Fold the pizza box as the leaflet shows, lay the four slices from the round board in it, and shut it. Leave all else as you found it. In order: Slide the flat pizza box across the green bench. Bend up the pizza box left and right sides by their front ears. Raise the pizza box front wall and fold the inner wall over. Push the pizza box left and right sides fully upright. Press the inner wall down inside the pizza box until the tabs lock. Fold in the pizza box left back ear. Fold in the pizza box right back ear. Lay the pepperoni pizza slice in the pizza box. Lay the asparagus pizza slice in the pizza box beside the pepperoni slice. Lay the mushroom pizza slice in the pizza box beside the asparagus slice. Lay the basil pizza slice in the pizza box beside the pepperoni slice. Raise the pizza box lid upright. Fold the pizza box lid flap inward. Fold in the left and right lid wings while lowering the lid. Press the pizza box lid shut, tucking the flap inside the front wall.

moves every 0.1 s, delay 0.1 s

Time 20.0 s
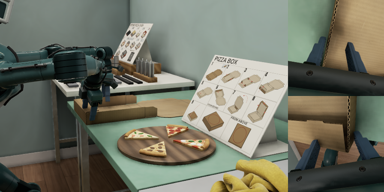C513 R444586566480591536547541422068e450527473 L455585625502600496538495408039e387537662

L475485485501526500500e491490507
L472491479505542501500
L473495476505550501500
L474498475504552501500
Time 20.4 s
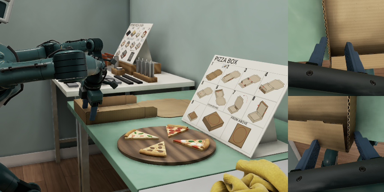C513 R444586566480591536547541422068e450526473 L444576618502600497501497400036e383533665

L476502475502552501500
L478505475501551501500e503500497
R502509500 L481507477500548501500
L484507480500541501500
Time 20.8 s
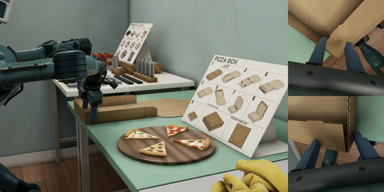C513 R444586566480591536547541422068e450527473 L433577607501600500430501429036e384533664

R502509500496501499500 L492505488500524501500
hold
L501501501500501500500
hold
